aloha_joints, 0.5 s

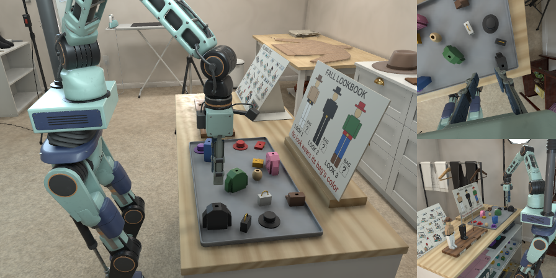R joints 58 42 22 97 -20 47 -24, 413 -344 140, -2 2 -100, -4 -100 -2, 46. Torso joints 419. Base. Camera 319 -1039 586, 9 89 -45, 99 -11 -2
[1.016, 0.727, 0.389, 1.690, -0.351, 0.818, -0.426, 0.34, 0.419, 0.000, 0.000, 0.000]

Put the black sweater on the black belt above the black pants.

[1.067, 0.845, 0.359, 1.582, -0.374, 0.787, -0.502, 0.34, 0.419, 0.000, 0.000, 0.000]
